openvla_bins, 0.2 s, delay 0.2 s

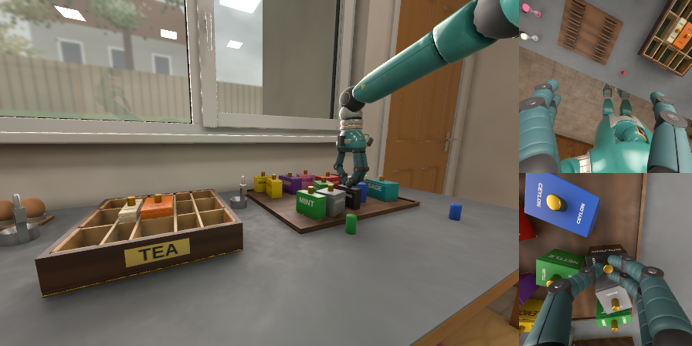R 267 23 579, 1 99 13, 40 11 -91, 3, tips 0 -10 145, 12 11 146, -12 9 146. L -377 -219 36, 0 99 16, 69 -12 71, 126, tips 0 75 145, 12 -74 147, -12 -74 147. Base. Head -46 9. Camera 205, 0 -99 -16

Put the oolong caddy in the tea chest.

128 101 124 128 128 128 0 128 128 128 128 128 128 128 128 128 128 128 128 128 128 128 255 128 128 128 128 128 128 128 128 128 128 128 128 128 128
